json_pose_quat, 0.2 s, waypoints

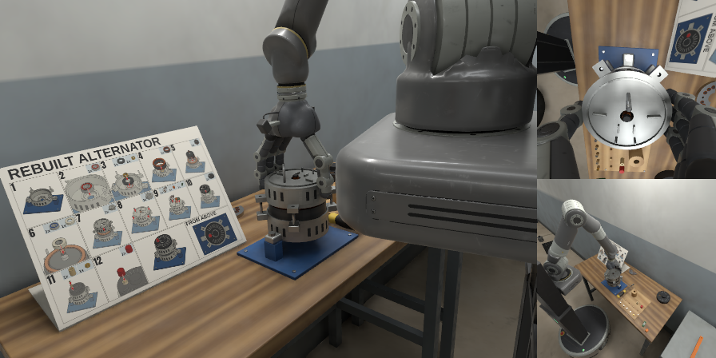R 384 -219 148, 0 0 -100, 97 -26 0, 130, tips 0 -77 177, 30 70 179, 0 76 178, -30 70 179. Base. Camera 21 530 433, 47 -82 -31, -88 -48 -7
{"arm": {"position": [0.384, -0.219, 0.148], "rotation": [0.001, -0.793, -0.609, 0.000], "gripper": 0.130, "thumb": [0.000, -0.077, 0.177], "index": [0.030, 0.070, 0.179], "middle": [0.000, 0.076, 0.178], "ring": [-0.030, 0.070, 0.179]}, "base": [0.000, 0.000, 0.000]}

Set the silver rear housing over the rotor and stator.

{"arm": {"position": [0.384, -0.219, 0.143], "gripper": 0.115, "thumb": [0.000, -0.053, 0.179], "index": [0.030, 0.059, 0.180], "middle": [0.000, 0.057, 0.180], "ring": [-0.030, 0.059, 0.180]}}
